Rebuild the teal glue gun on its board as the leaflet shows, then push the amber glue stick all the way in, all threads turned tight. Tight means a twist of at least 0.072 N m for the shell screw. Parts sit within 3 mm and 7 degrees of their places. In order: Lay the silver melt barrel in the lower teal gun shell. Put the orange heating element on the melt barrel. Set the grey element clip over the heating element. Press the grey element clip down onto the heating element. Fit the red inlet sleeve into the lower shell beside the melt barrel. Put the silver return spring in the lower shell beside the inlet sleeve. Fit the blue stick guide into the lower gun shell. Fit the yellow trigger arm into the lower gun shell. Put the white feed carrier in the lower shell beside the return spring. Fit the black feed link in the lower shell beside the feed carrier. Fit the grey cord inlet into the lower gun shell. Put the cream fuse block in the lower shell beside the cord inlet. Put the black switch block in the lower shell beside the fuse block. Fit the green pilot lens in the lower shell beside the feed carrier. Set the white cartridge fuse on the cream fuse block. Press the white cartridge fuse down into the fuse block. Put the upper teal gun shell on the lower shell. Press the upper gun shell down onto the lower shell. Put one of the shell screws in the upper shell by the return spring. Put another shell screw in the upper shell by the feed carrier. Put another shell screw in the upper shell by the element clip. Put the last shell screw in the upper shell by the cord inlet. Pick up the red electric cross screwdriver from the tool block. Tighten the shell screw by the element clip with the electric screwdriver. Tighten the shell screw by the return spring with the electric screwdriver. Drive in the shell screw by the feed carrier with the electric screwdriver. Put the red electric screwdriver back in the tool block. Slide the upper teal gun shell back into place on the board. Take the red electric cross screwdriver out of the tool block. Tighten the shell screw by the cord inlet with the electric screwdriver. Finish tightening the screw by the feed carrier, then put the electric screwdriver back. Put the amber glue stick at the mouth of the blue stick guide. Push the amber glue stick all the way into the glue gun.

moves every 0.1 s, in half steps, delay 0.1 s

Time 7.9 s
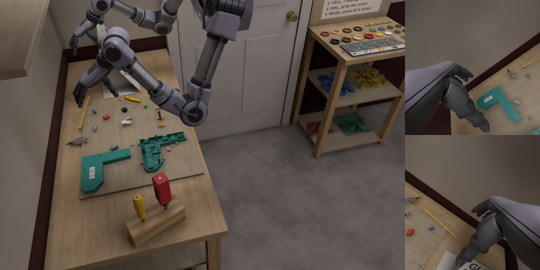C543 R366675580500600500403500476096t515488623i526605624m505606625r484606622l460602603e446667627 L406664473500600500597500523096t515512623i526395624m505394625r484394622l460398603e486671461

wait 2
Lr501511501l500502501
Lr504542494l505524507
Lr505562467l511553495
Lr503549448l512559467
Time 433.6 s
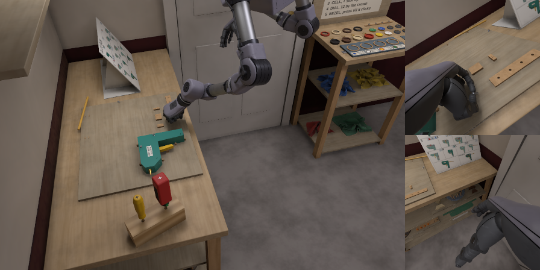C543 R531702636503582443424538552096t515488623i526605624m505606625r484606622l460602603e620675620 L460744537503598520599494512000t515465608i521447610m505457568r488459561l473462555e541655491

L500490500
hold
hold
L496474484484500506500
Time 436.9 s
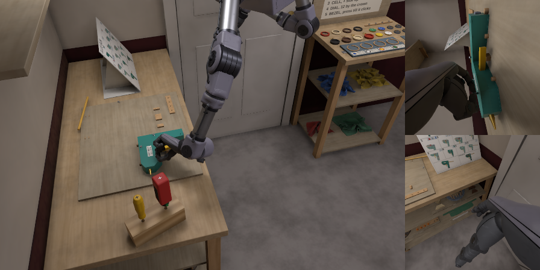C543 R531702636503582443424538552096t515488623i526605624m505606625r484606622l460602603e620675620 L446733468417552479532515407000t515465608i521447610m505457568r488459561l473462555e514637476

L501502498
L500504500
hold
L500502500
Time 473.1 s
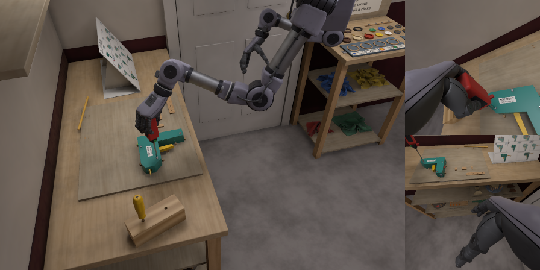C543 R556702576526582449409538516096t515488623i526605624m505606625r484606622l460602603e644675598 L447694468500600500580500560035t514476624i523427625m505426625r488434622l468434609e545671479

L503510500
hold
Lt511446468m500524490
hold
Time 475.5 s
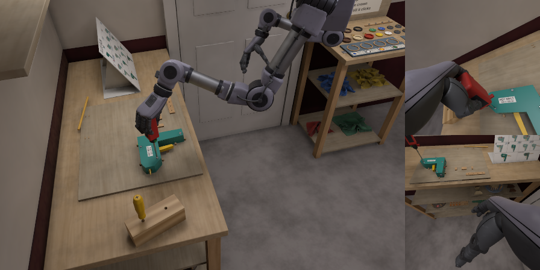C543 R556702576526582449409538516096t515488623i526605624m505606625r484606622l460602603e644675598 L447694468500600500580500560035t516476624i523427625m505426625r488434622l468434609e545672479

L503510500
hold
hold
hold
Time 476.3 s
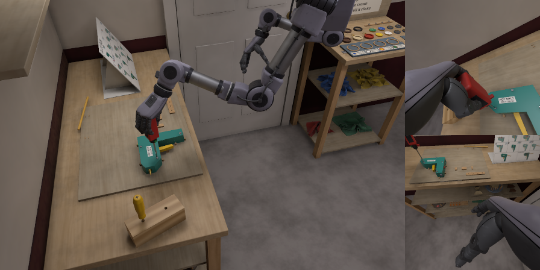C543 R556702576526582449409538516096t515488623i526605624m505606625r484606622l460602603e644675598 L447694468500600500580500560035t515476624i523427625m505426625r488434622l468434609e545672479

hold
hold
hold
hold
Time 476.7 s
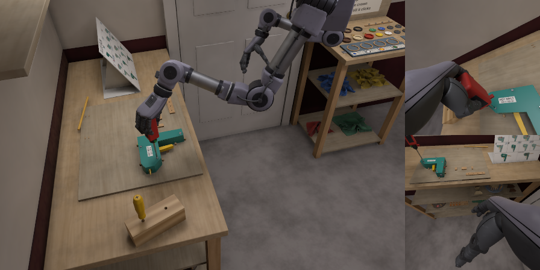C543 R556702576526582449409538516096t515488623i526605624m505606625r484606622l460602603e644675598 L447694468500600501580500560035t515476624i523427625m505426625r488434622l468434609e545672479

L504510501
hold
L503510500
hold
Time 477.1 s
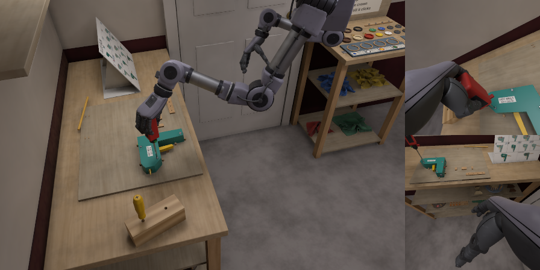C543 R556702576526582449409538516096t515488623i526605624m505606625r484606622l460602603e644675598 L447694468499600500580500560035t515476624i523427625m505426625r488434622l468434609e545672479

hold
hold
L503508500499500502500
hold
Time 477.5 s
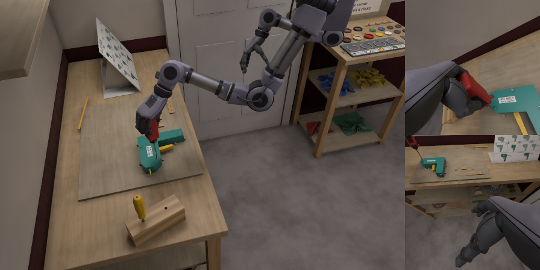C543 R556702576526582449409538516096t515488623i526605624m505606625r484606622l460602603e644675598 L447695468499600500580500560035t515476624i523427625m505426625r488434622l468434609e545672479

L502510501
hold
hold
hold
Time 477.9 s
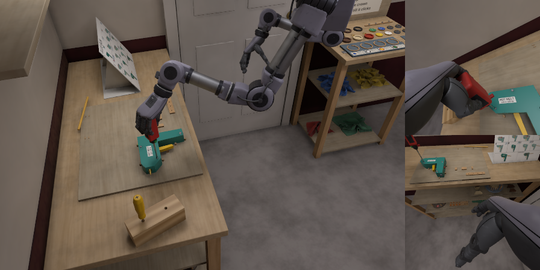C543 R556702576526582449409538516096t515488623i526605624m505606625r484606622l460602603e644675598 L447695468499600500580501560035t517477624i523426625m505427625r488434622l468434609e545672479

hold
L503508500t502445469
Lt498444468m500518492
hold
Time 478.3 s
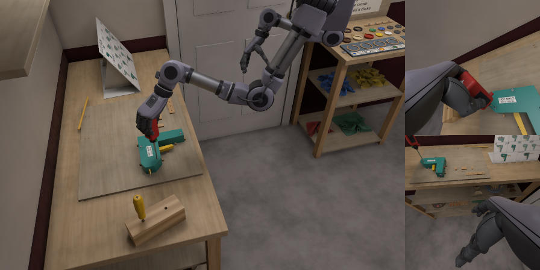C543 R556702576526582449409538516096t515488623i526605624m505606625r484606622l460602603e644675598 L448695468499600500579501561033t525478624i523427625m505431624r488434622l468434609e546672480

hold
Lt495444468m500517493
L500510500
hold
L503508500
Lt495444468
hold
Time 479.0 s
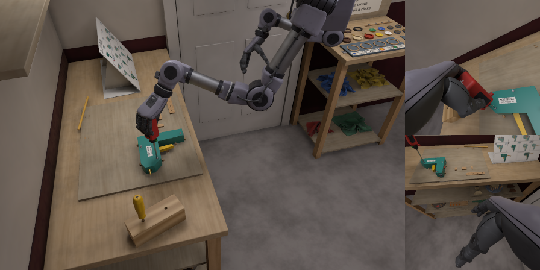C543 R556702576526582449409538516096t515488623i526605624m505606625r484606622l460602603e644675598 L447695468499600500579501562034t524477624i523427625m505431624r488434622l468434609e545672480

hold
L503510500
Lt495444467
hold
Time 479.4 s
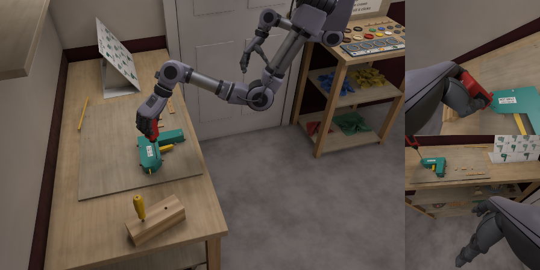C543 R556702576526582449409538516096t515488623i526605624m505606625r484606622l460602603e644675598 L447695468499600500578501562034t523477624i523426625m505430624r488434622l468434609e545672480

hold
Lt497445468
hold
L501510498498500499500
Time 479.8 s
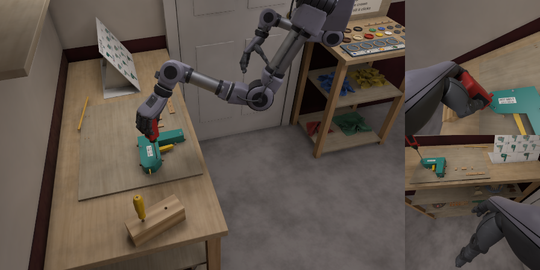C543 R556702576526582449409538516096t515488623i526605624m505606625r484606622l460602603e644675598 L447695468499600500578501562034t519477624i523426625m505429625r488434622l468434609e545672480

L501510498498486499500
L503510500500476500500
L503510500500472500500i497537484m500521491
L501510498498470499500t503446469m500523491
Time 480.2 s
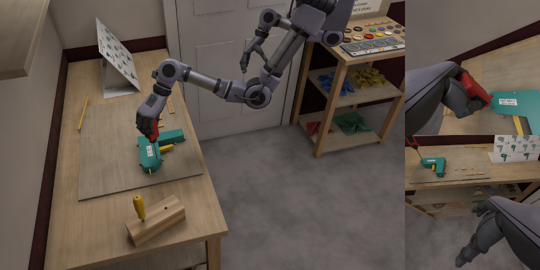C543 R556702577526582449409538516096t515488623i526605624m505606625r484606622l460602603e644675598 L447695469499600500570501571035t514476624i523427625m505427625r488434622l468434609e543671483

L501510498498472499500
L504508498500476500500
Lt512447471i497535485m500526490
L504500501500500497500
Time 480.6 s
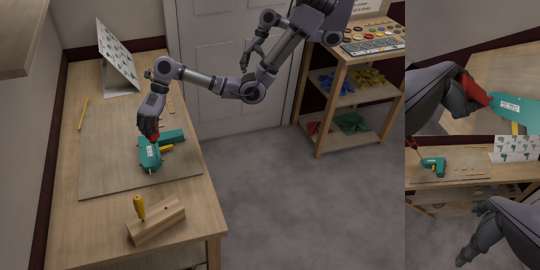C543 R556702576526582449409538516096t515488623i526605624m505606625r484606622l460602603e644675598 L447695468498600500552501586034t504475622i523428625m505424625r487433622l468434609e540670488

L504490501t516448471
L503484500
Lt517447470
hold
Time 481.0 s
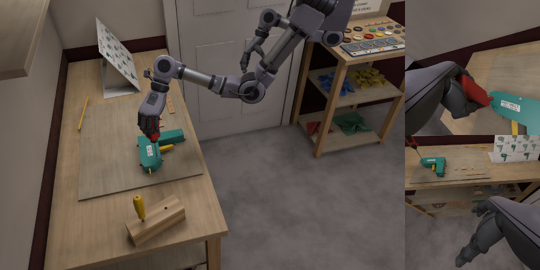C543 R556702577526582449409538516096t515488623i526605624m505606625r484606622l460602603e644675598 L448694469499600500551501586034t505476623i523428625m505424625r487433622l468434609e539670488

Lt518446470
hold
L509498502499500507500
L532500509496500520500
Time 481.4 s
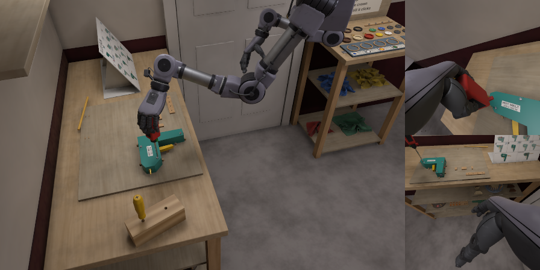C543 R556702576526582449409538516096t515488623i526605624m505606625r484606622l460602603e644675598 L448693468499600500551501586034t508476623i523428625m505425625r488434622l468434609e539670488

L552506513492500530500
L559510514491500535500t515445468i497535485m500525490
L558512513491500537500
L555516513493500536500
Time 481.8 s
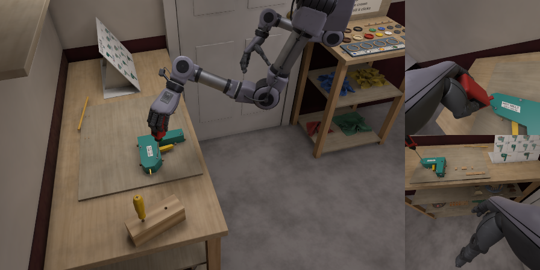C543 R556702576526582449409539516096t515488623i526605624m505606625r484606622l460602603e644675598 L456694470479598495550515585035t509476623i523428625m505425625r488434622l468434609e556677488

L553518512493500536500
L552520510491500537500
L542514510492500530500t515445468
L523504507
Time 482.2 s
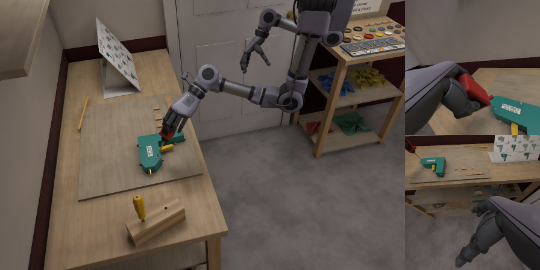C543 R556702576526582449409539516096t515488623i526605624m505606625r484606622l460602603e644675598 L466697473454588488543534584035t511477624i523428625m505426625r488434622l468434609e579682489

L502492501
L497492500502500501500
Li497536485m500521491
L500498500500500500500
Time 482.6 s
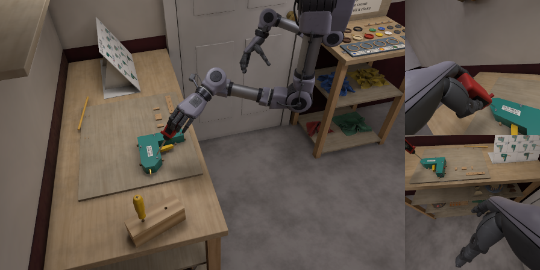C543 R556702576526582449409538516096t515488623i526605624m505606625r484606622l460602603e644675598 L469697474448584487541538583035t518478624i523428625m505428625r488434622l468434609e584682490

L498498499
hold
hold
L478474504498516490500t506444467
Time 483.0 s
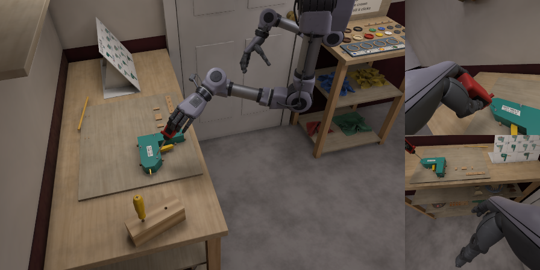C543 R556702576526582449409538516096t515488623i526605624m505606625r484606622l460602603e644675598 L469697474448584487541538583035t518478624i523428625m505428625r488434622l468434609e584682490

L450452509496534480500
L429448512493546475500
L420458516492554469500
L418466519492558467500
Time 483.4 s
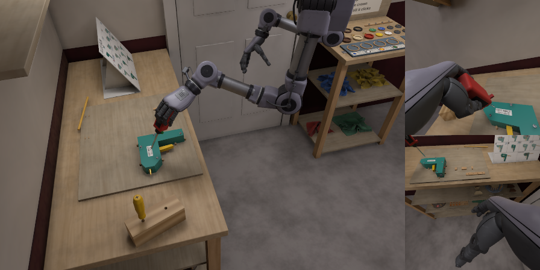C543 R556702576526582449409538516096t515488623i526605624m505606625r484606622l460602603e644675598 L458690476460591497566532568035t515478624i523428625m505428625r488434622l468434609e573681486

L416472517492558467500
L415480519492558467500
L415488519492558469500
L422502517494554471500
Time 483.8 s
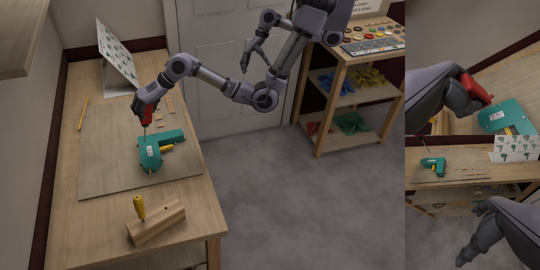C543 R556702576526582449409538516096t515488623i526605624m505606625r484606622l460602603e644675598 L441685481484599504594514531035t515477624i523428625m505427625r488434622l468434609e550674480

L433512516494546474500
L461510509496526486500
L489506504
L501504498500500500500
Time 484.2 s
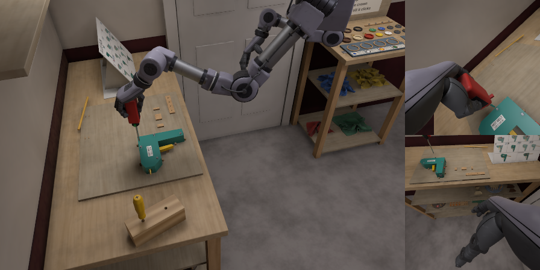C543 R556702576526582449409538516096t515488623i526605624m505606625r484606622l460602603e644675598 L430687483500600503600500504035t515477624i523428625m505427625r488434622l468434609e532664482

L500500500
L498500499
L502514501
L502526504
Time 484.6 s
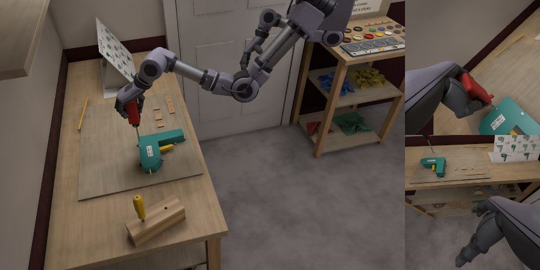C543 R556702576526582449409538516096t515488623i526605624m505606625r484606622l460602603e644675598 L430688483500600503600500504035t515477624i523428625m505427625r488434622l468434609e532664482

L500520503
L500506500
hold
hold
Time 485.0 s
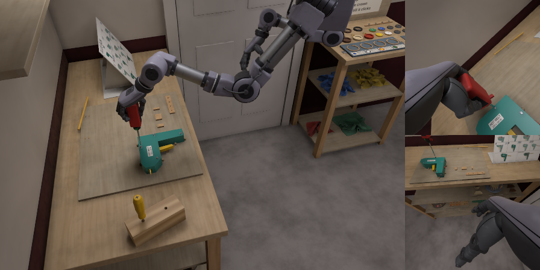C543 R556702576526582449409538516096t515488623i526605624m505606625r484606622l460602603e644675598 L430691483500600503600500504035t515477624i523428625m505427625r488434622l468434609e533665483

hold
L500504500
L500512500
L502514501
L500510500
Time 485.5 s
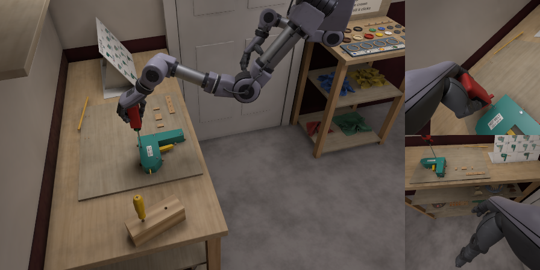C543 R556702576526582449409538516096t515488623i526605624m505606625r484606622l460602603e644675598 L430693483500600503600500504035t515477624i523428625m505427625r488434622l468434609e533665483

L500510500
L502512501
hold
hold
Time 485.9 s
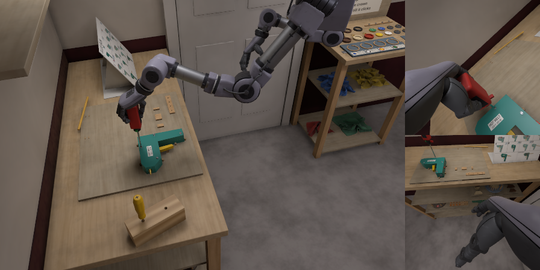C543 R556702576526582449409538516096t515488623i526605624m505606625r484606622l460602603e644675598 L430694483499600503600501504035t515477624i523428625m505427625r488434622l468434609e533665483

L503510500
hold
hold
hold
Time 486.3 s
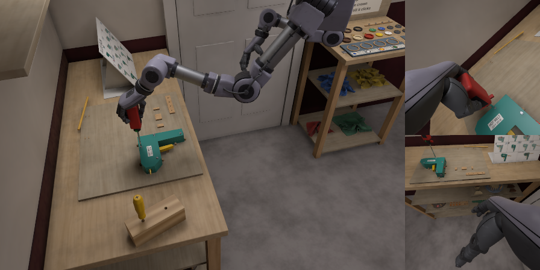C543 R556702576526582449409538516096t515488623i526605624m505606625r484606622l460602603e644675598 L430694483500600503600500504035t515477624i523428625m505427625r488434622l468434609e533665483

hold
hold
hold
hold
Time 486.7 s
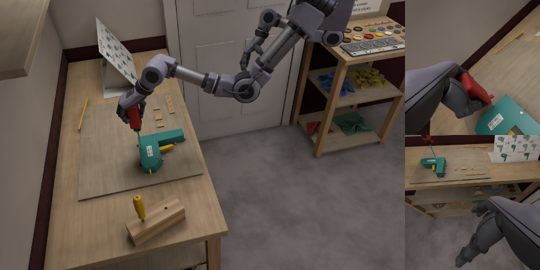C543 R556702576526582449409538516096t515488623i526605624m505606625r484606622l460602603e644675598 L430694483500600503600500504035t515477624i523428625m505427625r488434622l468434609e533665483

L504510501
hold
hold
hold
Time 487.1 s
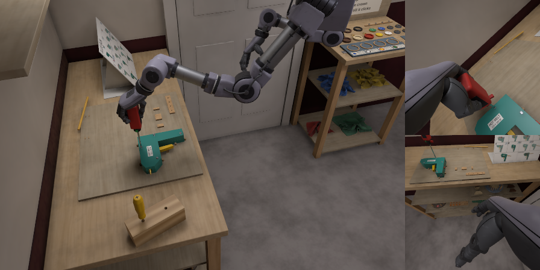C543 R556702576526582449409538516096t515488623i526605624m505606625r484606622l460602603e644675598 L430694483499600503600500504035t515477624i523428625m505427625r488434622l468434609e534665483

hold
L502510501
hold
hold
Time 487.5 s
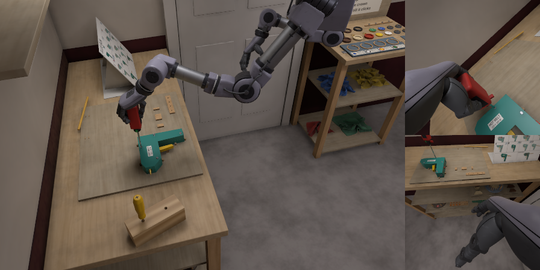C543 R556702576526582449409538516096t515488623i526605624m505606625r484606622l460602603e644675598 L430694483499600503600500504035t515477624i523428625m505427625r488434622l468434609e533665483

L504510501
hold
hold
hold
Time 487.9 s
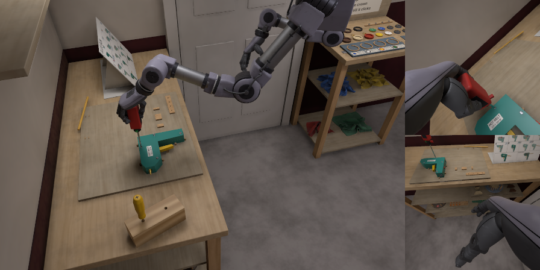C543 R556702576526582449409538516096t515488623i526605624m505606625r484606622l460602603e644675598 L430694483499600503600500504035t515477624i523428625m505427625r488434622l468434609e533665483

hold
L503510500
hold
hold
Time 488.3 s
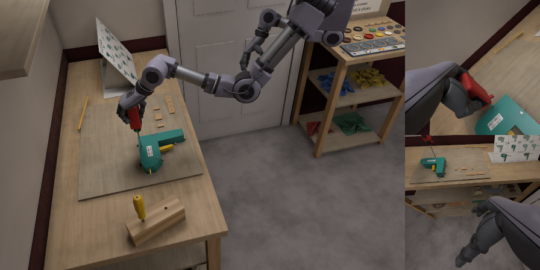C543 R556702576526582449409538516096t515488623i526605624m505606625r484606622l460602603e644675598 L430694483499600503600500504035t515477624i523428625m505427625r488434622l468434609e534665483

hold
hold
hold
L502510501
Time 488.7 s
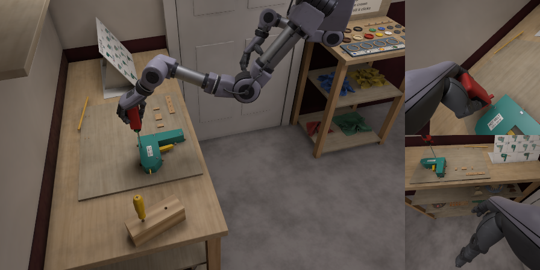C543 R556702576526582449409538516096t515488623i526605624m505606625r484606622l460602603e644675598 L430694483499600503600500504035t515477624i523428625m505427625r488434622l468434609e534665483

hold
hold
L504510501
hold
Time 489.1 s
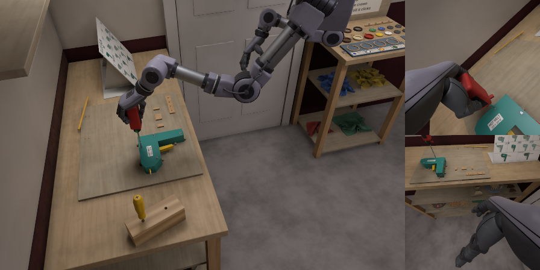C543 R556702576526582449409538516096t515488623i526605624m505606625r484606622l460602603e644675598 L430694483500600503600500504035t515477624i523428625m505427625r488434622l468434609e533665483

hold
hold
hold
hold
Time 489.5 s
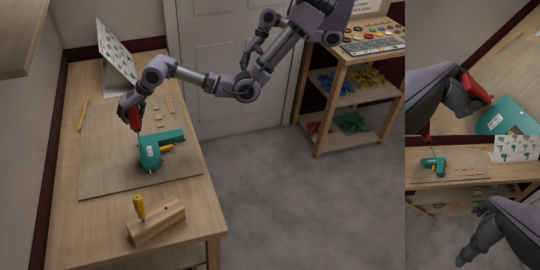C543 R556702576526582449409538516096t515488623i526605624m505606625r484606622l460602603e644675598 L430694483499600503600500504035t515477624i523428625m505427625r488434622l468434609e534665483

L503512500
hold
L504510501
hold
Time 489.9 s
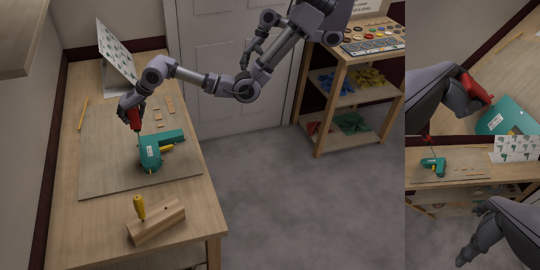C543 R556702576526582449409538516096t515488623i526605624m505606625r484606622l460602603e644675598 L430694483499600503600500504035t515477624i523428625m505427625r488434622l468434609e534665483

hold
hold
hold
L502510501
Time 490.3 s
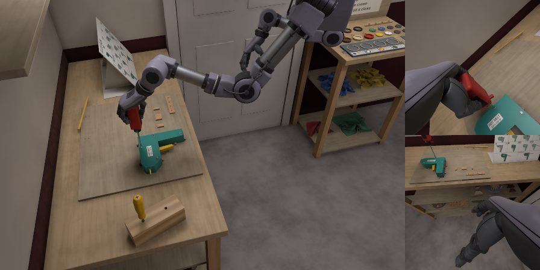C543 R556702576526582449409538516096t515488623i526605624m505606625r484606622l460602603e644675598 L430695483499600503600500504035t515477624i523428625m505427625r488434622l468434609e534665483

hold
hold
L503510500
hold
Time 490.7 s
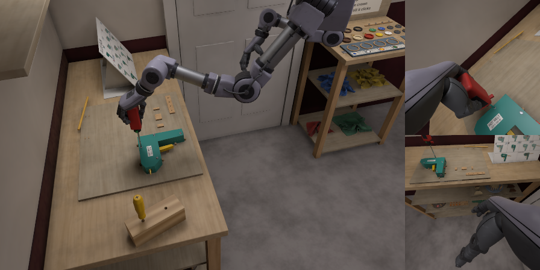C543 R556702576526582449409538516096t515488623i526605624m505606625r484606622l460602603e644675598 L430695484499600503600500504035t515477624i523428625m505428625r488434622l468434609e534665483

hold
L504510501
hold
hold
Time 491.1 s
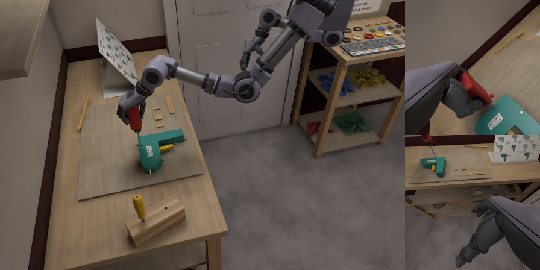C543 R556702576526582449409538516096t515488623i526605624m505606625r484606622l460602603e644675598 L430695483499600503600500505035t517478624i523427625m505428624r488434622l468434609e534665483

hold
hold
L503512505t500444468i497537484m500518493
hold
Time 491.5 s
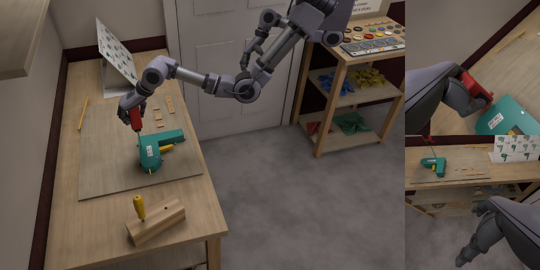C543 R556702576526582449409538516096t515488623i526605624m505606625r484606622l460602603e644675598 L430695483499600502600501506034t525478624i523427625m505432624r488434622l468434609e534665483

hold
L502510504t496443468
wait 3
Lt496443467m500516493
hold
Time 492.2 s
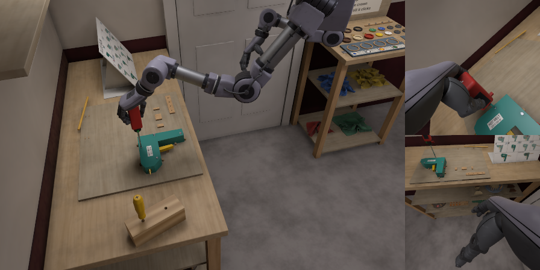C543 R556702576526582449409538516096t515488623i526605624m505606625r484606622l460602603e644675598 L430695483499600503600501507034t524478624i523427625m505431624r488434622l468434609e534665484

hold
L504510501
Lt496443467
hold
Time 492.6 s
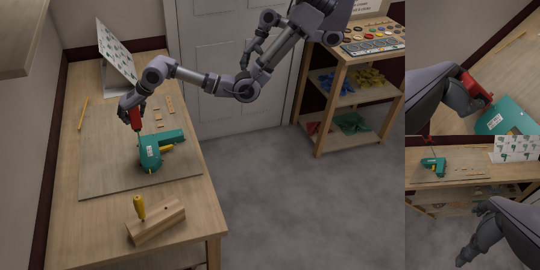C543 R556702576526582449409538516096t515488623i526605624m505606625r484606622l460602603e644675598 L430695483499600503600501507034t523478624i523427625m505431624r488434622l468434609e534665484

hold
hold
hold
hold
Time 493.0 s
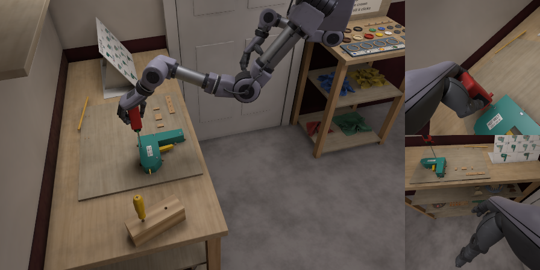C543 R556702576526582449409538516096t515488623i526605624m505606625r484606622l460602603e644675598 L430695484499600503600501507034t520478624i523427625m505430624r488434622l468434609e534665484

L503510500498492499500
L503510500498478499500t498444467m501518493
L503510500500472500500
L503510500500472500500
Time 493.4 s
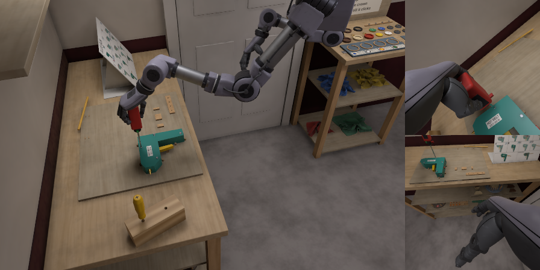C543 R556702577526582449409538516096t515488623i526605624m505606625r484606622l460602603e644675598 L430695484499600503599500517035t516477624i523427625m505428624r488434622l468434609e534666486

L501510498498470499500t504445469i497536485m501521493
L503510500500472497500m501523492
L504508498500484497500
L504506498t513447471i497535485
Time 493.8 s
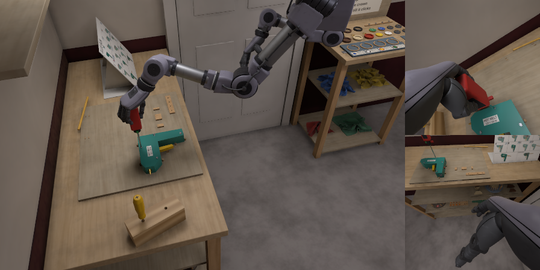C543 R556702577526582449409538516096t515488623i526605624m505606625r484606622l460602603e644675598 L430695484498600503591501540034t505475623i523428625m505425625r487433622l468434609e533666492

L504496498
L504488498t515447471m500525491
L503486500
Lt516446470r499502499
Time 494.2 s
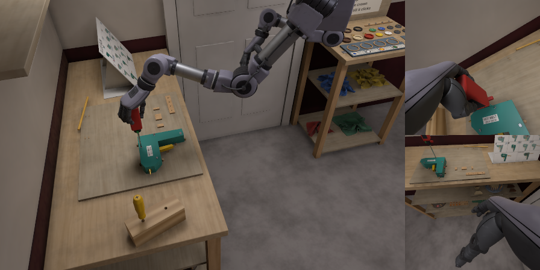C543 R556702576526582449409538516096t515488623i526605624m505606625r484606622l460602603e644675598 L430694484498600502591501542034t505476623i523428625m505425625r487432622l468434609e533666492

hold
Lt517446469r499501500
L503496500500502500500
L523498504497500513500
